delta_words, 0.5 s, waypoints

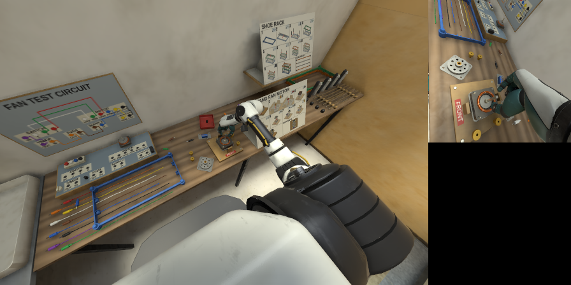R 62 625 498, -2 100 0, -97 -2 25, 17, tips 15 24 124, 15 69 126, 6 43 74, -10 41 66, -21 39 60. Base. Head -29 55. Camera 1553, 0 82 57, 100 0 0

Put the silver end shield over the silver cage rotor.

R up 21 tipnear 1 tipright 1 open 1t500500500i500500500m500500500r500499500l500500500 B500500500
